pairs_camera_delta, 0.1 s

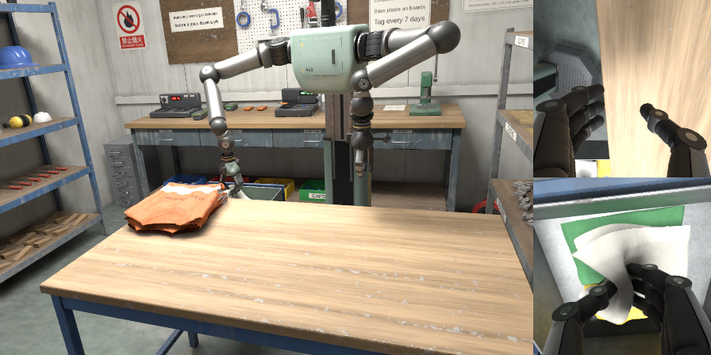R -163 63 1923, 8 94 33, 93 4 -35, 15, tips 0 -15 144, 23 14 146, 0 18 147, -23 14 146. L 340 -26 1460, 8 94 33, -41 33 -85, 45, tips 0 32 145, 23 -31 147, 0 -31 146, -23 -31 147. Base. Camera 1449, -8 -94 -33

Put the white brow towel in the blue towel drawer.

R: position x=-10 y=+17 z=+11 rotation rx=-0.1 ry=+0.0 rz=+0.1 grip=-15 thumb thumb_x=+0 thumb_y=+10 thumb_z=-3 index index_x=+0 index_y=-4 index_z=-1 middle middle_x=+0 middle_y=-9 middle_z=-3 ring ring_x=+0 ring_y=-5 ring_z=-2 | L: position x=+0 y=+0 z=+0 grip=-1 thumb thumb_x=+0 thumb_y=-1 thumb_z=+0 middle middle_x=+0 middle_y=+0 middle_z=+0 ring ring_x=+0 ring_y=+1 ring_z=+0 | base forward=+0 left=+0 turn_left=+0.0
